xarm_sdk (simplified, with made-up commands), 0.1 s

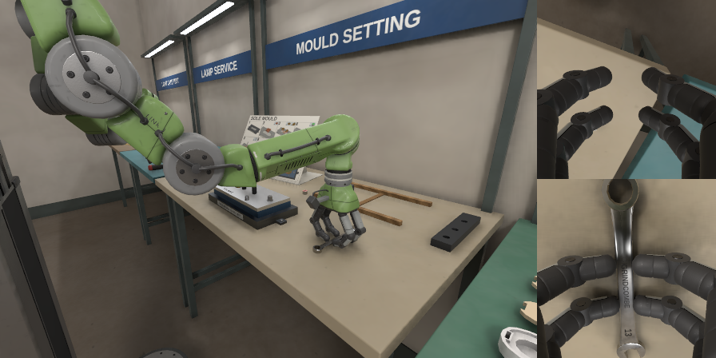R 511 -313 -1, 0 0 -100, 1 100 0, 10, tips 18 -14 130, 18 12 130, -18 12 131, -18 -14 131. L 321 520 100, 0 0 -100, -35 94 0, 23, tips 19 19 146, 18 -20 147, -18 -19 146, -18 19 147. Base. Camera 62 -655 325, 57 77 -29, 80 -60 -3
right.set_servo_cartesian([510.7, -312.6, -1.1, -179.8, 0.3, 179.5])
right.set_gripper_position(70)
right.move_thumb(18.4, -14.3, 130.4)
right.move_index(18.4, 12.1, 130.0)
right.move_middle(-18.4, 12.5, 131.0)
right.move_ring(-18.4, -13.5, 131.1)
left.set_servo_cartesian([321.5, 519.6, 100.0, -179.8, 0.2, -159.8])
left.set_gripper_position(154)
left.move_thumb(18.8, 19.2, 146.4)
left.move_index(18.4, -19.6, 146.7)
left.move_middle(-18.4, -19.3, 146.2)
left.move_ring(-18.4, 19.0, 146.6)
base.move(0.0, 0.0, 0.0)

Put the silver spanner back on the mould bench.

right.set_servo_cartesian([510.6, -312.5, -1.4, -179.8, 0.3, 179.5])
right.set_gripper_position(142)
right.move_thumb(18.4, -19.0, 130.4)
right.move_index(18.4, 18.6, 130.1)
right.move_middle(-18.4, 19.5, 130.5)
right.move_ring(-18.4, -19.5, 130.6)
left.set_servo_cartesian([321.4, 519.5, 100.0, -179.7, 0.2, -159.8])
left.move_thumb(18.5, 19.9, 147.2)
left.move_index(18.4, -19.6, 146.8)
left.move_middle(-18.4, -19.4, 146.2)
left.move_ring(-18.4, 18.9, 146.7)
base.move(0.0, 0.2, 0.0)
